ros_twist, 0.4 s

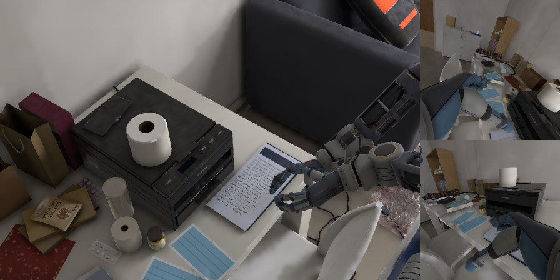R 569 94 123, -18 79 -59, 95 29 9, 81, tips 14 -10 103, 18 89 104, 4 90 105, -10 90 103. L 541 167 290, 92 8 -39, 13 -99 9, 81, tips 13 10 103, 18 -89 104, 3 -89 105, -11 -90 102. Camera 235 742 1196, 44 -48 -76, -77 -63 -5

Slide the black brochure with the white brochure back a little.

right_twist: {linear: {x: -0.007, y: -0.104, z: 0.066}, angular: {x: 0.00, y: 0.00, z: 0.00}}
right_gripper: {position: 0.081}
right_thumb: {thumb_x: 0.000, thumb_y: 0.000, thumb_z: 0.000}
right_index: {index_x: 0.000, index_y: 0.000, index_z: 0.000}
right_middle: {middle_x: 0.000, middle_y: 0.000, middle_z: 0.000}
right_ring: {ring_x: 0.000, ring_y: 0.000, ring_z: 0.000}
left_twist: {linear: {x: 0.000, y: 0.000, z: 0.000}, angular: {x: 0.00, y: 0.00, z: 0.00}}
left_gripper: {position: 0.081}
left_thumb: {thumb_x: 0.000, thumb_y: 0.000, thumb_z: 0.000}
left_index: {index_x: 0.000, index_y: 0.000, index_z: 0.000}
left_middle: {middle_x: 0.000, middle_y: 0.000, middle_z: 0.000}
left_ring: {ring_x: 0.000, ring_y: 0.000, ring_z: 0.000}
